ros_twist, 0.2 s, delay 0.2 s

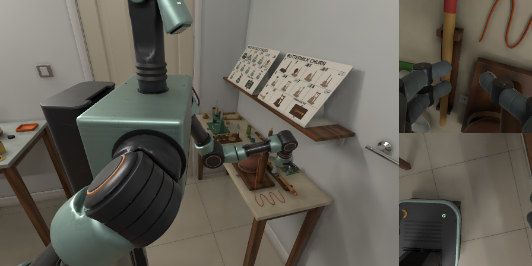R 241 -250 50, 37 4 -93, 9 -100 0, 126, tips 0 -75 146, 12 74 147, -12 74 147. L 576 341 115, 21 24 -95, -90 -34 -29, 29, tips 0 23 146, 12 -23 147, -12 -22 147. Base. Camera 155 -434 758, 1 88 -48, 100 1 3

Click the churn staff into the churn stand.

right_twist: {linear: {x: 0.000, y: 0.000, z: 0.000}, angular: {x: 0.00, y: 0.00, z: 0.00}}
right_gripper: {position: 0.126}
right_thumb: {thumb_x: 0.000, thumb_y: 0.000, thumb_z: 0.000}
right_index: {index_x: 0.000, index_y: 0.000, index_z: 0.000}
right_middle: {middle_x: 0.000, middle_y: 0.000, middle_z: 0.000}
left_twist: {linear: {x: 0.034, y: 0.035, z: -0.018}, angular: {x: 0.16, y: 0.10, z: -0.05}}
left_gripper: {position: 0.030}
left_thumb: {thumb_x: 0.000, thumb_y: 0.000, thumb_z: 0.000}
left_index: {index_x: 0.000, index_y: 0.000, index_z: 0.000}
left_middle: {middle_x: 0.000, middle_y: 0.000, middle_z: 0.000}
cmd_vel: {linear: {x: 0.000, y: 0.000}, angular: {z: 0.00}}
